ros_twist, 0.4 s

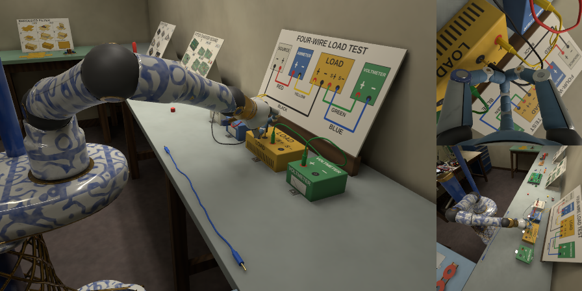R 659 -45 117, 75 48 -46, 38 26 89, 7, tips 0 -16 128, 8 -5 134, -8 -5 135. Base. Camera 137 -855 474, 36 83 -43, 92 -40 0

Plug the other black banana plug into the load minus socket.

twist: {linear: {x: -0.016, y: -0.012, z: -0.020}, angular: {x: -0.04, y: 0.06, z: 0.00}}
gripper: {position: 0.018}
thumb: {thumb_x: 0.000, thumb_y: 0.000, thumb_z: 0.000}
index: {index_x: 0.000, index_y: 0.000, index_z: 0.000}
middle: {middle_x: 0.000, middle_y: 0.000, middle_z: 0.000}
cmd_vel: {linear: {x: 0.000, y: 0.000}, angular: {z: 0.000}}
